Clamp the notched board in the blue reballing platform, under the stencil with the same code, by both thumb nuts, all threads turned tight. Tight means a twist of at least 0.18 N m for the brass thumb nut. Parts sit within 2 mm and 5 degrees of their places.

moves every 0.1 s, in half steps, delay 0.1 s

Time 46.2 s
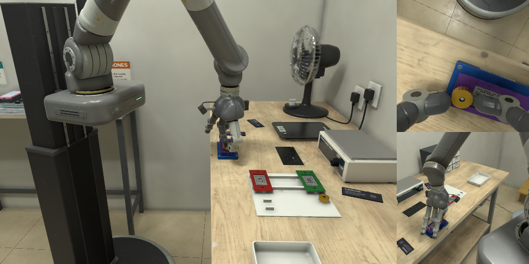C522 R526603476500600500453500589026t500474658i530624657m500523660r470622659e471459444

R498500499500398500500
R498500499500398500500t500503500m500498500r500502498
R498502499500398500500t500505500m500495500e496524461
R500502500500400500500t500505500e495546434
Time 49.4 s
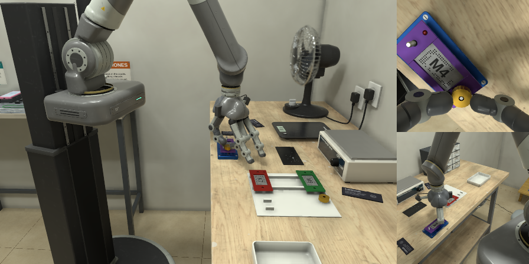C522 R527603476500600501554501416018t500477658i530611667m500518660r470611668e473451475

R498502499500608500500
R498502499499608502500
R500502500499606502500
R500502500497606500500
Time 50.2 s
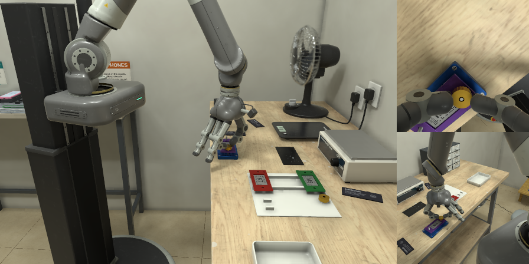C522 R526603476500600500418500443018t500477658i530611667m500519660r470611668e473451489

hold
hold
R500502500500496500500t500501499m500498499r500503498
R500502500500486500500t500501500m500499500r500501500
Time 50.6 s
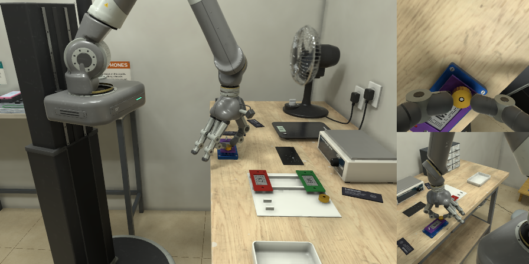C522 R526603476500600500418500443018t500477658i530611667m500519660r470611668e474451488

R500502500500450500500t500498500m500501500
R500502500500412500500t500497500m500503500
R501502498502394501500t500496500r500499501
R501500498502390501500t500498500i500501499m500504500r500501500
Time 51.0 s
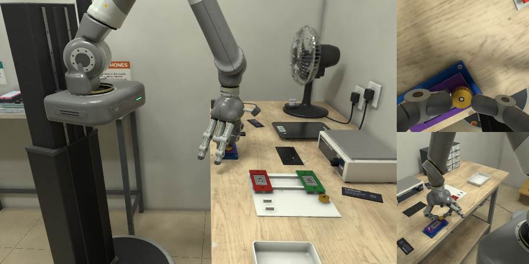C522 R526603476500600500471500404023t500474658i530611667m500521660r470611668e474451483

R500498500500390500500i500507495r500507495
R500498500501392498500i500510493r500508493
R502500501501394498500i500510492r500510492
R503500500500394500500t500501500i500507494r500509493
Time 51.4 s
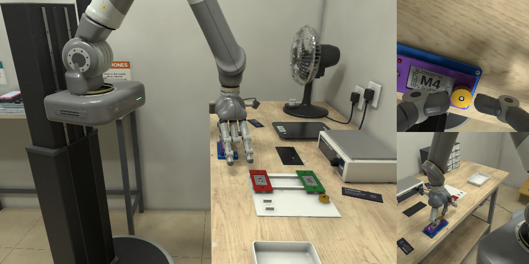C522 R527603476500600500542500409026t500474658i530621660m500523660r470616664e473451475

R502500501500392500500i500503497r500509492
R500500500502392501500i500505496r500505496
R498500499502394501500r500504496
R500500500500394500500e497506459
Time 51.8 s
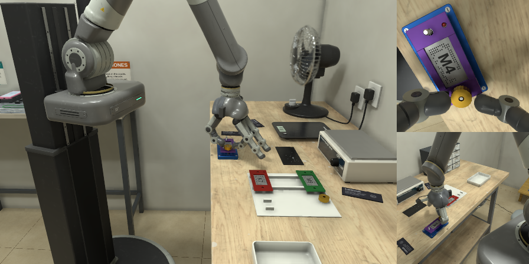C522 R527603476500600500598500479025t500475658i530624658m500523660r470623658e472452468

R500500503500394500500r500502498
R500500503500394500500
R500500500500394500500
R497502500500392500500
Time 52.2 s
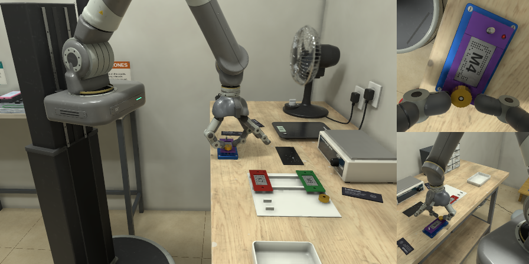C522 R527603476500600500587500549025t500475658i530625657m500523660r470625657e472453459

R499500502500392500500
R500500500500394500500
R500500500500394500500
R497500500502392501500
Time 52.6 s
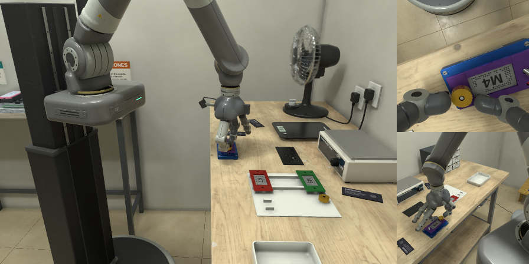C522 R527603476500600500523500597025t500475658i530625657m500523660r470625657e471456452

R497500500500392500500
R498500499500394500500
R500500500500396500500
R500500500500398500500e498520462
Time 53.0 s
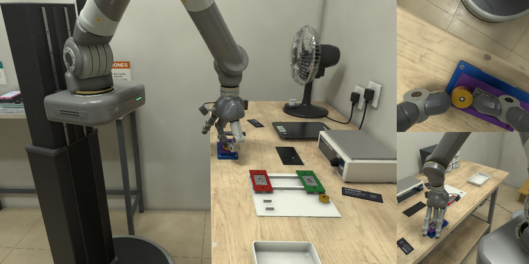C522 R526603476500600500445500583025t500475658i530625657m500523660r470625657e471459444

R498500499500398500500
R498500499500398500500t500502500m500498500
R498500499500398500500t500505500m500495500e498528455
R498502499500398500500e494552425
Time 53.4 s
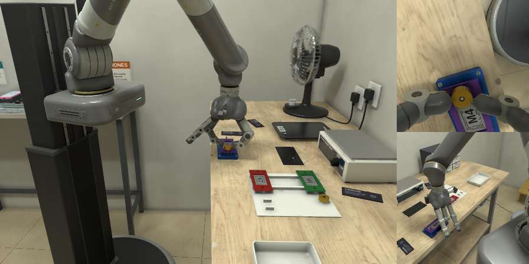C522 R526603476500600500402500520022t500476658i530625657m500522660r470625657e470463435

R501502498500430500500t500504500m500495500e494548435
R500500500500472500500t500499500m500495500
Rt500500499i500499501m500498499r500498502
R499502502i500496504m500498498r500493506
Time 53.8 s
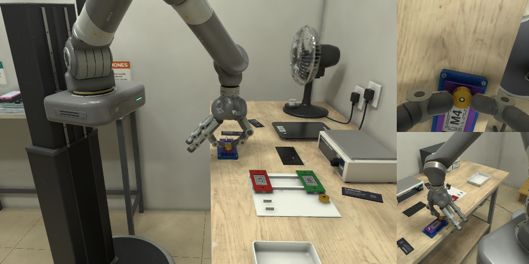C522 R526603476500600500401500487018t500477658i530625657m500518660r470625657e469470427

Rt500501499i500494505
R500502500500534500500t500503499i500494505m500497499r500493505e505476532
R499502502500578500500i500495504r500494505e509444577
R500500503500602500500i500495504m500497500r500494505e508446582
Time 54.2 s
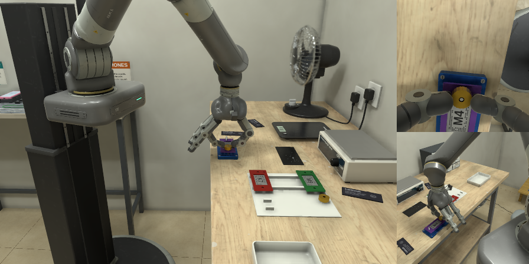C522 R526603476500600500401500515018t500477658i530619662m500519659r470617663e470464435

R502500501500606500500i500495504r500494504
R501500498500604500500t500502499r500498501
R501500498500602500500
R500502500500604500500r500499500
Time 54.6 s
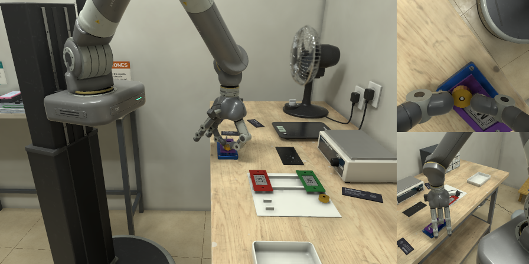C522 R526603476500600500442500582017t500477658i530614666m500519660r470612666e471458445

R500502500500606500500
R501502498500608500500
R501502498500608500500
R501500498500606500500
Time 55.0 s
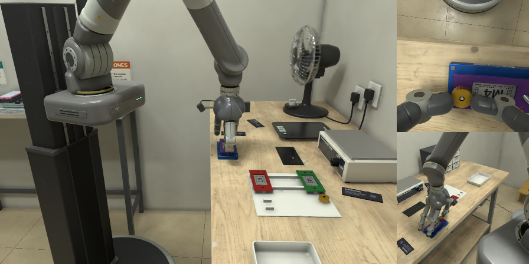C522 R526603476500600500521500598018t500477658i530614666m500518660r470610668e471455453

R501500498500606500500
R501502498500608500500
R501502498500608500500
R501502498502608501500
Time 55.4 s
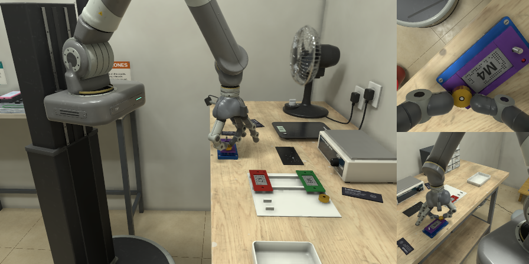C522 R527603476500600500586500551017t500477658i530614666m500518660r470610667e472453461

R501502498502608501500
R501502498499608502500
R500502497499608502500
R500502497500606500500
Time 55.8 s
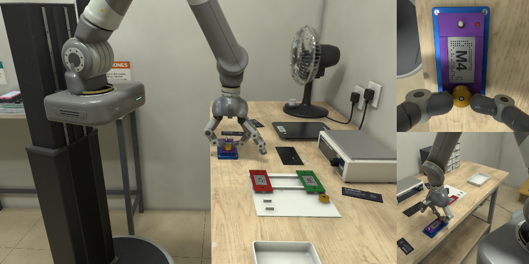C522 R527603476500600500596501471018t500477658i530614666m500518660r470610667e473452469

R498502499498606499500
R498502499500608500500e502498533
R498502499500608500500
R498500499499608502500
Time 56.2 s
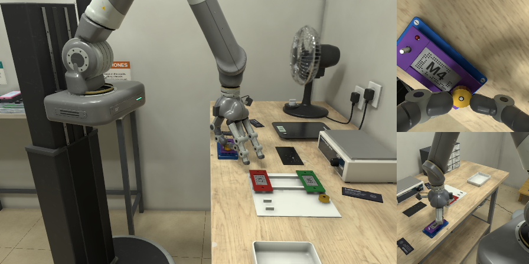C522 R527603476500600501543500410018t500477658i530614666m500518660r470610667e473451476

R500500500499608502500
R500502500500608500500
R500502500500606500500e503500531
R499502502499606502500
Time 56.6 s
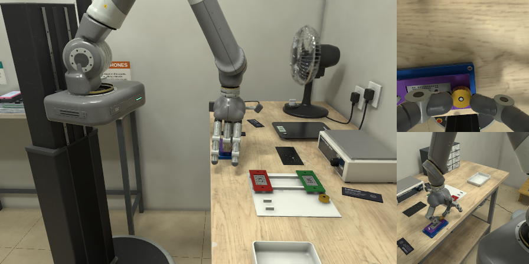C522 R526603476500600501463501407018t500477658i530614666m500518660r470610667e474451484

R499502502499608502500
R500502500498584499500
R500502500498538499500
R500502500500508500500
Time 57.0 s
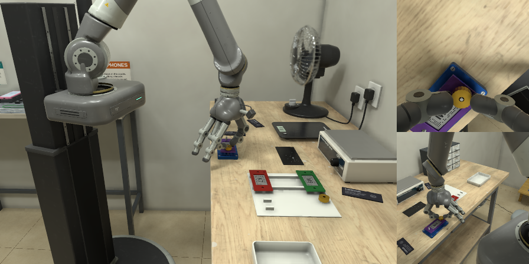C522 R526603476500600500418500443018t500477658i530614666m500518660r470610667e474451491

hold
hold
R500502500500496500500t500501500m500498500
R500502500500486500500t500499500m500499500
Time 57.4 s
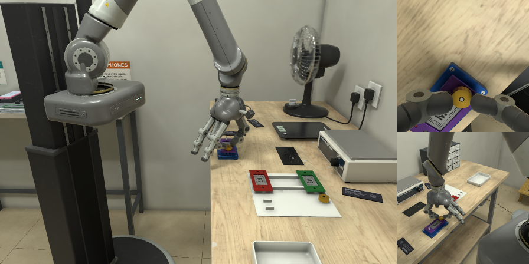C522 R526603476500600500418500443018t500477658i530614666m500518660r470610667e474451491

R500502500500450500500t500498500m500502500
R500502500500412500500t500497500m500503500
R501500498500394500500m500504500
R501498498500390500500
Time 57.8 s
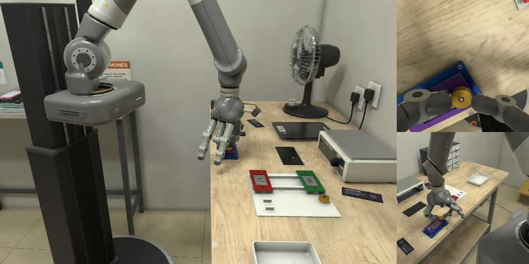C522 R526603476500600500461500408022t500475658i530614666m500521660r470610667e474451485

R501498498500392500500i500503498m500502500r500503498e498498455
R502500501500392500500i500507495r500509494
R502500501502392501500i500508493m500501500r500510493
R502500501502392501500i500506495r500509493
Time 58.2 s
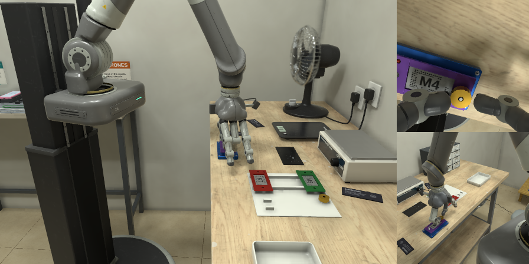C522 R527603476500600500543500410025t500474658i530618663m500523660r470617663e473451477

R500500500500394500500i500505496r500507495
R500500500500394500500r500505496
R500500500502392501500i500504496
R500500500502392501500t500501500
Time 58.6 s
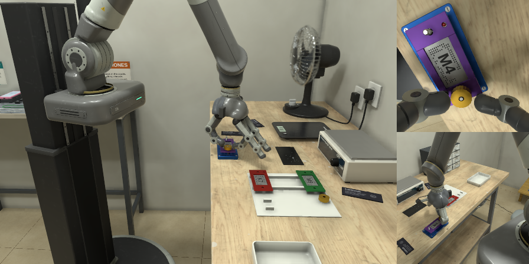C522 R527603476500600500596500470026t500474658i530622660m500523660r470624657e473451469

R500500500500394500500i500504497
R500500503501394498500i500503497
R499500502500392500500i500504496
R497500500500392500500i500502498
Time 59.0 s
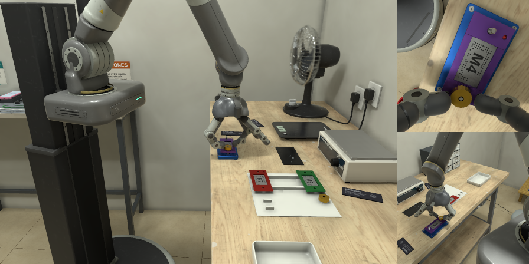C522 R527603476500600500586500550025t500475658i530624658m500523660r470624657e472453461

R499500502502392501500
R500500500502394501500t500504500m500496500
R500500500500394500500t500505500m500495500e496514458
R497500500500400500500
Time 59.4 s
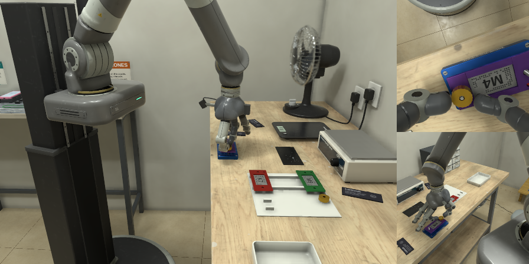C522 R527603476500600500522500598020t500477658i530625656m500521660r470624657e472455453

R498500499500438500500t500500501m500495500
Rt500499500m500499500
R500502500500498500500t500500499i500496503m500497499r500497503
R500502500i500493506r500494505
